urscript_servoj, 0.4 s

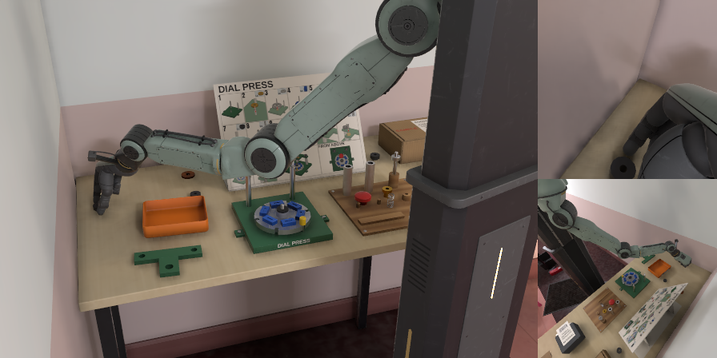R joints -37 36 54 -16 -51 58, 706 455 800, 5 37 -93, 99 -13 0, 24, tips 19 26 148, 20 86 150, 8 52 90, -13 48 80. Torso joints 628. Base. Camera -690 768 1588, 76 -45 -47, -52 -85 -1
servoj([-0.6453, 0.6363, 0.9497, -0.2734, -0.8960, 1.0043])
rq_move(203)
set_thumb([0.019, 0.026, 0.148])
set_index([0.020, 0.086, 0.150])
set_middle([0.008, 0.052, 0.090])
set_ring([-0.013, 0.048, 0.080])
set_torso([0.628])
set_base([0.000, 0.000, 0.0000])

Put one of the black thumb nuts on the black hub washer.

servoj([-0.6454, 0.6370, 0.9478, -0.2738, -0.8950, 1.0049])
rq_move(225)
set_thumb([0.019, 0.033, 0.148])
set_index([0.020, 0.078, 0.150])
set_ring([-0.013, 0.048, 0.079])
